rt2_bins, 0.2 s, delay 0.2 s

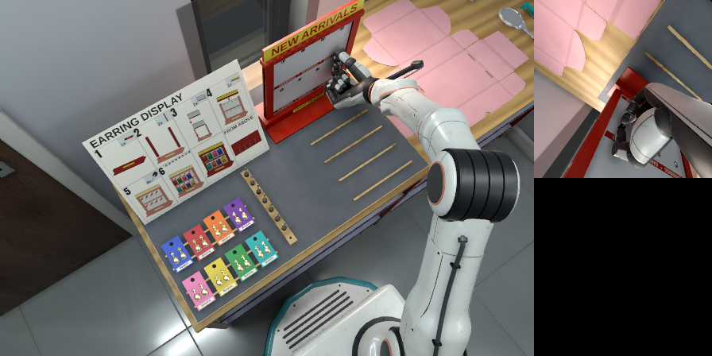R 757 -366 148, 100 0 -6, -6 -1 -100, 6, tips 25 45 155, 26 80 157, 9 64 89, -14 61 79, -31 59 72. Base. Camera 259 200 1096, 30 -20 -93, -56 -83 0

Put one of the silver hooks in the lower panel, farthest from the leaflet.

0 128 128 128 128 128 128 220 128 127 127 128 128 128 128 129 131 128 128 130 128 128 130 128 128 128
